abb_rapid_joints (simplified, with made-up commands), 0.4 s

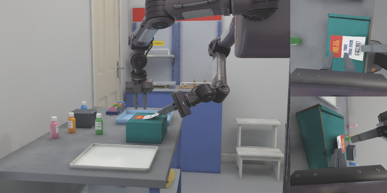R joints 45 51 -122 112 65 -36 -37, 442 -142 108, 89 21 -41, 41 2 91, 0. L joints 85 -1 -108 64 -57 8 72, 522 -110 139, 3 -26 -96, -100 -7 -1, 27. Torso joints 850. Base. Camera 141 1303 388, 24 -96 -14, -97 -25 -1
T_ROB_R: MoveAbsJ [45.3,50.6,-121.6,111.8,64.9,-36.3,-37.5], v10, fine, tool0;
T_ROB_R: g_MoveTo 0.0;
T_ROB_L: MoveAbsJ [85.4,-0.9,-107.7,64.2,-57.1,7.8,71.7], v10, fine, tool0;
T_ROB_L: g_MoveTo 26.9;
Set_torso [850.5];
Set_base [0.0,0.0,0.0];

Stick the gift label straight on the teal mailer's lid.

T_ROB_R: MoveAbsJ [45.1,50.1,-121.5,111.3,65.1,-36.3,-37.3], v10, fine, tool0;
T_ROB_R: g_MoveTo 14.0;
T_ROB_L: MoveAbsJ [80.3,-9.2,-111.0,52.5,-54.2,7.9,69.7], v150, fine, tool0;
Set_base [0.0,0.1,0.0];
